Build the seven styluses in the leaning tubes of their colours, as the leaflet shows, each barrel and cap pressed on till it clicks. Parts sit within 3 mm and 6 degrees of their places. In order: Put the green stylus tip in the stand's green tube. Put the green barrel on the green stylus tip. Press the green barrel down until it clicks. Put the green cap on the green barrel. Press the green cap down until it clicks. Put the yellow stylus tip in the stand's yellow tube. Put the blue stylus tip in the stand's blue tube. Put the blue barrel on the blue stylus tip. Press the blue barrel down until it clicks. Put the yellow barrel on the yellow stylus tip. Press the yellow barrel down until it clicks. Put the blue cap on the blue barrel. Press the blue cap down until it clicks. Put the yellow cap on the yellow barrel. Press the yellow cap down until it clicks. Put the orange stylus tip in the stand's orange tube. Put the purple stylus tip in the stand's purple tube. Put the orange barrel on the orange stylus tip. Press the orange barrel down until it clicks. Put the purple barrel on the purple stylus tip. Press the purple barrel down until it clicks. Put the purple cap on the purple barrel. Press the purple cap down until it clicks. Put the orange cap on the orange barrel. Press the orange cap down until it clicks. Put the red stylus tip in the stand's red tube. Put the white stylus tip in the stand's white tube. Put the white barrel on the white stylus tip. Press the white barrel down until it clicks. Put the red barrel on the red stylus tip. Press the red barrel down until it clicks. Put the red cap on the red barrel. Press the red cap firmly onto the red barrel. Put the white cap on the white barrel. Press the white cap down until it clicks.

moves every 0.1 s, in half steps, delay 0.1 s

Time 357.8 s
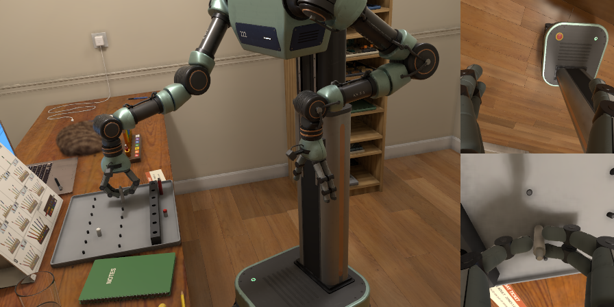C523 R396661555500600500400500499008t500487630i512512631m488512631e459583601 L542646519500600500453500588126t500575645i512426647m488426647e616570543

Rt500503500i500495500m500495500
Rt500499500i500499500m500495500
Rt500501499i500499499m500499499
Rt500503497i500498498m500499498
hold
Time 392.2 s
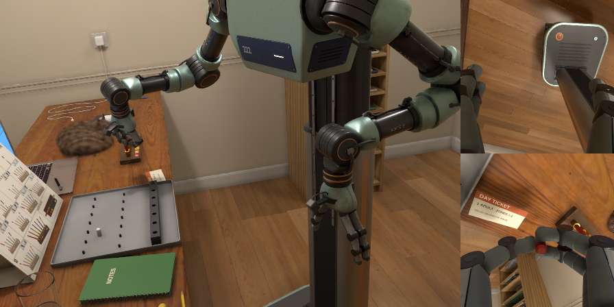C523 R398632598492590544418470548000t500490629i512506630m488508630e467580617 L545646454500600500450500587126t500575645i512426647m488426647e618570480

R457482588515472494500
R460486583513474495500
R470494563512482497500
R481500541508488498500
R492500518
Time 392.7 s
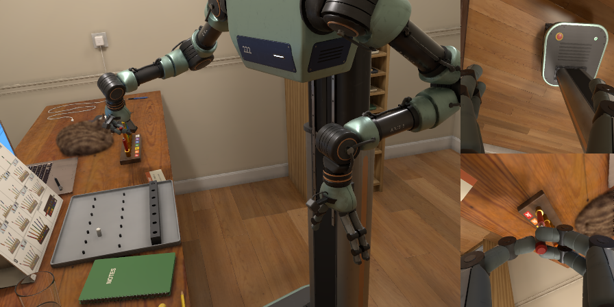C523 R387630619486584552408470525000t500490629i512506630m488508630e463567627 L545646454500600500450500587126t500575645i512426647m488426647e618570480

R499498504
R502498500
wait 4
R503498497
hold
hold
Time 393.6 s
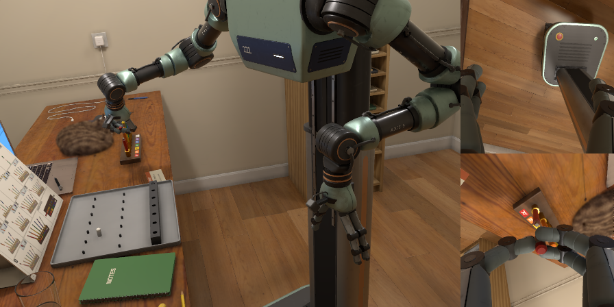C523 R387630620485584552408470523000t500490629i512506630m488508630e463565628 L545646454500600500450500587126t500575645i512426647m488426647e618570480

hold
R500506502502500501500
R499514506504498501500
R498522511505498503500
R497526515
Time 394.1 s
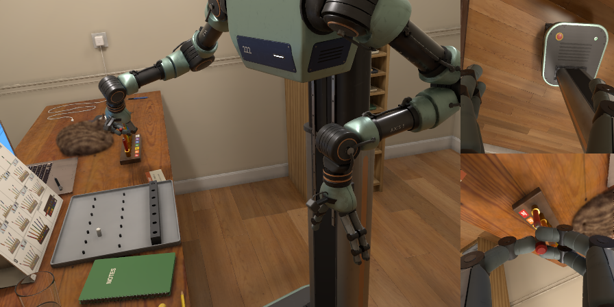C523 R386632621485583554408469522000t500490629i512506630m488508630e463567627 L545646454500600500450500587126t500575645i512426647m488426647e618570480

R499524513
R498518511
R500514508
R499510506
R499508506
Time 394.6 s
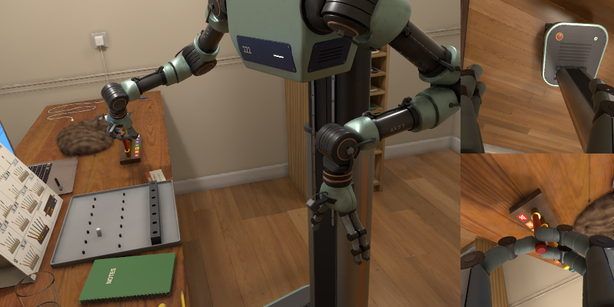C523 R386638624484582554408468521000t500490629i512506630m488508630e465571625 L545646454500600500450500587126t500575645i512426647m488426647e618570480

R499506504
hold
hold
hold
R502500501
R501504504
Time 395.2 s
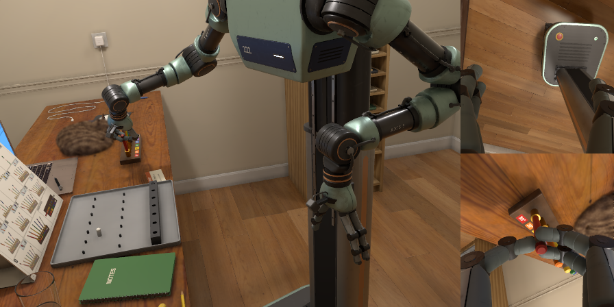C523 R385639625484582554408467521000t500490629i512506630m488508630e465571625 L545646454500600500450500587126t500575645i512426647m488426647e618570480

R501506504t500500499i500501499m500500499
R500506502t500495501i500507500m500506500
R499508504500500498500t500491502i500511501m500510501
R498514509495502497500t500491501i500511501m500510501
R495522514492504494500i500508501
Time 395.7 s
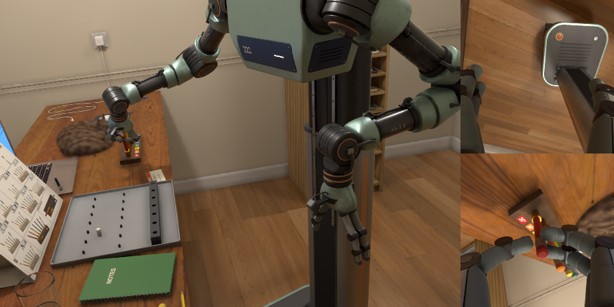C523 R385642626484583554408468522012t500485629i512513630m488514630e465572624 L545646454500600500450500587126t500575645i512426647m488426647e618570480

R494528520492504492500i500503500m500503500
R495534522492504494500
R497536523495502495500
R496532519
R498526517
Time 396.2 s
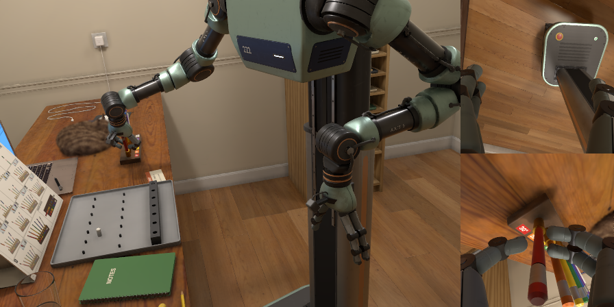C523 R384651632491587549407476526021t500480629i512518631m488518631e463574620 L545646454500600500450500587126t500575645i512426647m488426647e618570480

R499522513
R499516513
R499514513
R499518515
R502524518
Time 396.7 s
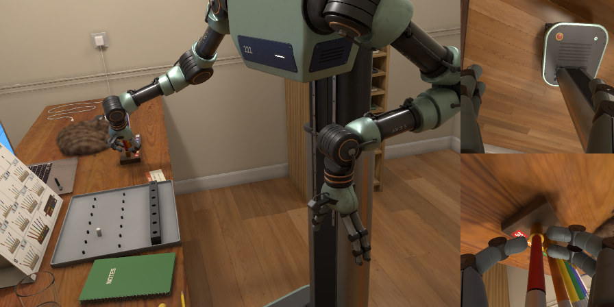C523 R383654634490587549407475526021t500480629i512518631m488518631e461576617 L545646453500600500450500587126t500575645i512426647m488426647e618570480

R503526520
R503526520
R502526518
R505516511
R507506503
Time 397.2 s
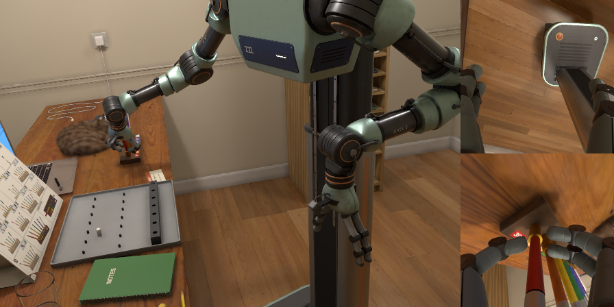C523 R382654634490586549407474526021t500480629i512518631m488518631e461577616 L546646453500600501450499587126t500575645i512426647m488426647e618570480

R506498499
R506486492t500497500i500504500m500503500
R507460478
R506440464m500503500
R501446461
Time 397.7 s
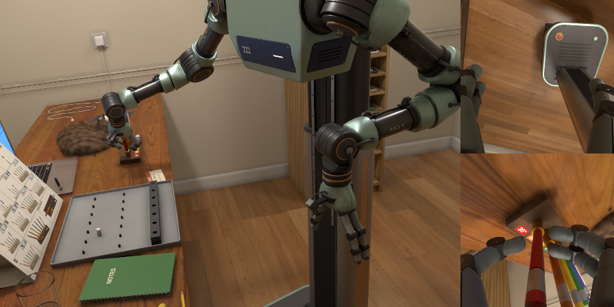C523 R384649631491587549407475526025t500478629i512521631m488521631e463575620 L545646454500600500450500587126t500575645i512426647m488426647e618570480

R494464465
R485472471
R482478477
R488484493
R494486508
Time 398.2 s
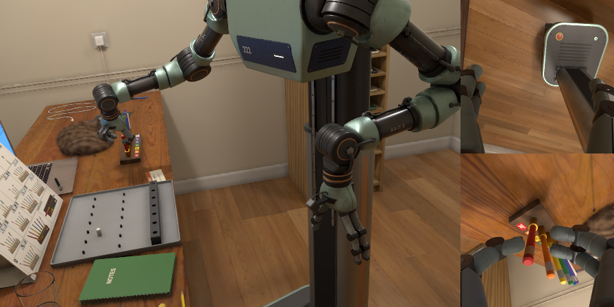C523 R381640623491587549407475526027t500478629i512522631m488522631e460574619 L545646454500600500450500587126t500575645i512426647m488426647e618570480

R499488515
R500492510
R502498501
R503502493t500499501
R504504489
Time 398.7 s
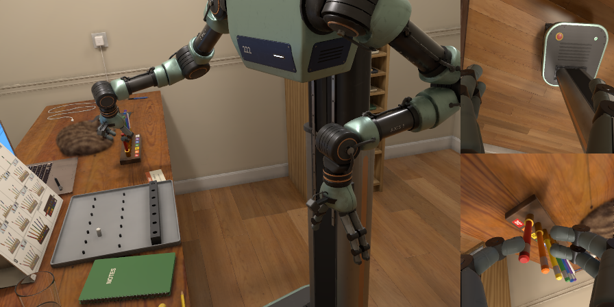C523 R380639625491587549407475526027t500478629i512522631m488522631e459572620 L545646454500600500450500587126t500575645i512426647m488426647e618570480

R504502489
R503502493
R501500498
hold
hold
R503492493
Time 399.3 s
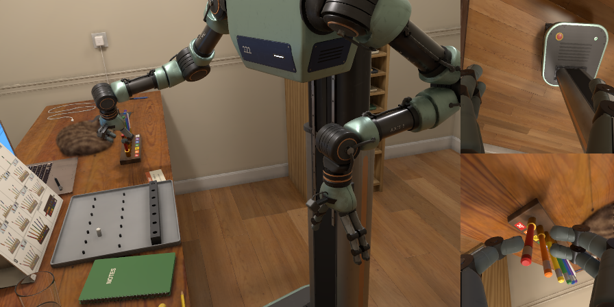C523 R380640624491587549407475526028t500477630i512522631m488522631e460574619 L545646454500600500450500587126t500575645i512426647m488426647e618570480

R505484486
R504476483
R505470476
R506464457497506503500
R510464436491512504500t500505500i500496500m500496500
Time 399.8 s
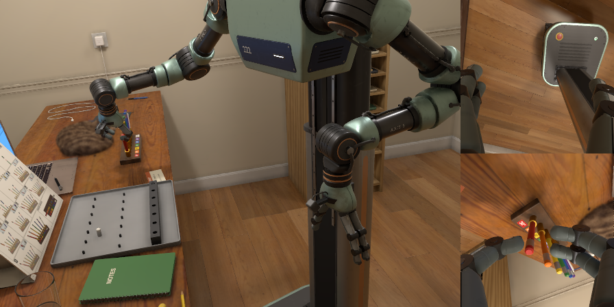C523 R381635619491587549407475527028t500477630i512522631m488522631e460573620 L545646454500600500450500587126t500575645i512426647m488426647e618570480

R509474416487516505500t500506499i500495500m500495500
R508488402487518507500i500495500m500495500
R508498395487520507500t500500499i500499500m500499500
R508502395485522506500t500501499i500498499m500498499
R509506397485522506500t500498500i500499500m500499500
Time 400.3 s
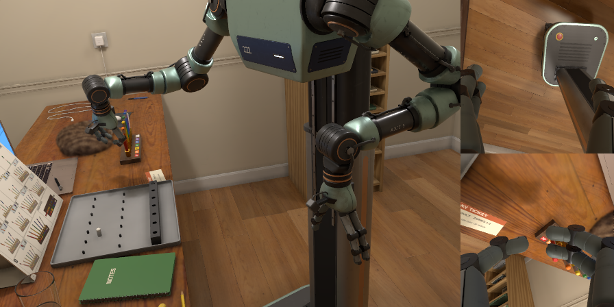C523 R383631594493592540414474544019t500481629i512517631m488517631e458580610 L545646454500600500450500587126t500575645i512426647m488426647e618570480

R509508397485522506500t500501499i500498499m500498499
R509510397483524506500t500501501i500499501m500499501
R509512397483524506500t500502500i500499500m500499500
R509514397482524504500t500501501
R507514400484524504500
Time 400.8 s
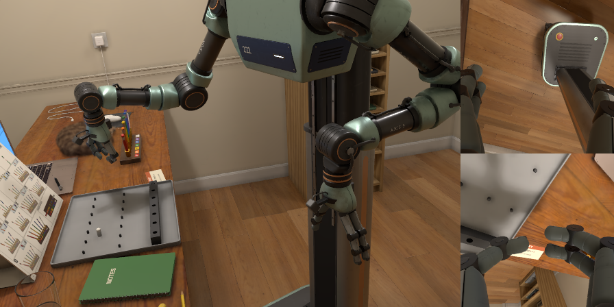C523 R385634566495596527428478565016t500482629i512516631m488516631e457589589 L545646454500600500450500587126t500575645i512426647m488426647e618570480

R507516398484524504500
R509516397484524502500
R509516397484524502500
R507518398484524502500
R508518402486522501500
